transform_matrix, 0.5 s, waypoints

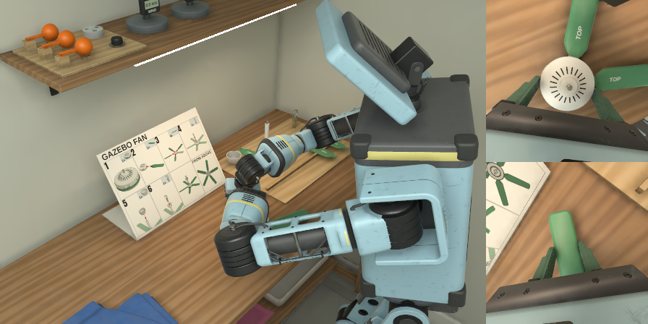R 500 -180 30, 31 -25 -92, -86 -48 -16, 44. L 413 -25 36, 16 -29 -94, -87 -50 0, 98. Base. Camera 81 1058 1098, 25 -79 -57, -95 -31 0
right matrix: 0.407 -0.861 0.307 0.500 -0.838 -0.485 -0.249 -0.180 0.363 -0.156 -0.919 0.030; gripper: 0.044
left matrix: 0.471 -0.868 0.159 0.413 -0.819 -0.497 -0.286 -0.025 0.327 0.005 -0.945 0.036; gripper: 0.098
base: 0.000 0.000 0.000

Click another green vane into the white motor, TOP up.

right matrix: 0.413 -0.858 0.305 0.503 -0.841 -0.488 -0.234 -0.185 0.349 -0.160 -0.923 0.031; gripper: 0.034
left matrix: 0.470 -0.867 0.164 0.415 -0.814 -0.498 -0.299 -0.028 0.340 0.007 -0.940 0.036; gripper: 0.087
